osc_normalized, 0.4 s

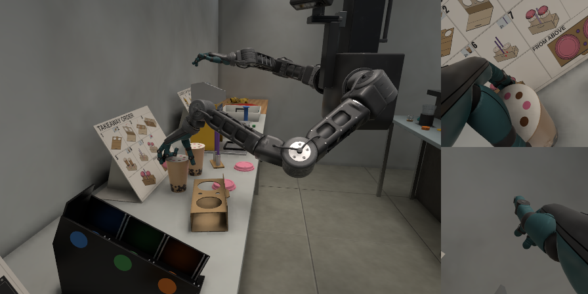R 600 -272 1175, 71 -3 -71, 70 -3 71, 0, tips 54 105 72, 21 103 125, 0 88 123, -14 103 122. L 673 151 873, -1 0 -100, -98 21 1, 96, tips 16 12 123, 24 -106 124, 6 -106 126, -10 -40 66. Camera 515 1173 1246, 0 -96 -30, -100 0 0

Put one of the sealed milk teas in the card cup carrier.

[0.000, 0.000, 0.000, 0.000, 0.000, 0.000, 1.00, 0.000, 0.000, 0.000, 0.000, 0.000, 0.000, 0.000, 0.000, 0.000, 0.000, 0.000, 0.000, 0.004, 0.004, -0.037, 0.000, 0.000, 0.000, -1.00, -0.007, -0.003, -0.005, 0.000, 0.000, 0.000, 0.000, 0.000, 0.000, 0.000, 0.000, 0.000]
